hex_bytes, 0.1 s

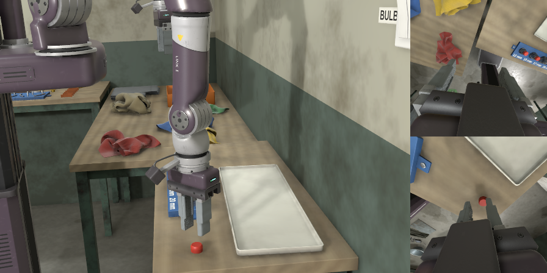R -35 424 828, 0 100 0, 78 0 -63, 32. L -133 140 1509, 0 100 1, 27 0 -96, 94. Base. Camera 473, -1 28 96, 100 4 0

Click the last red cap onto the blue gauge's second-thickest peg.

7E481481B800800800A90800800800800800800000800800800
